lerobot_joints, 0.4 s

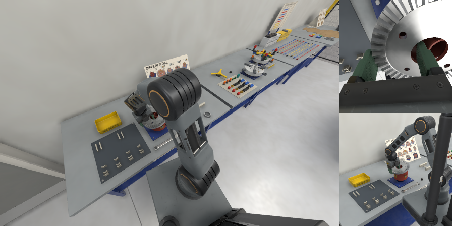R joints -21 20 115 -15 47 19, 447 106 990, 5 -19 -98, 20 -96 20, 71. Torso joints 541. Base. Camera 11 137 1564, 58 -25 -77, -39 -92 0
{"j1.pos": -20.5, "j2.pos": 19.9, "j3.pos": 115.2, "j4.pos": -15.3, "j5.pos": 47.3, "j6.pos": 19.2, "grip.pos": 76, "t1.pos": 541.3, "forward.pos": 0.0, "left.pos": 0.0, "turn_left.pos": 0.0}

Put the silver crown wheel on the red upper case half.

{"j1.pos": -21.4, "j2.pos": 18.7, "j3.pos": 114.1, "j4.pos": -14.2, "j5.pos": 50.0, "j6.pos": 18.8, "grip.pos": 76, "t1.pos": 541.3, "forward.pos": 0.0, "left.pos": 0.0, "turn_left.pos": 0.0}
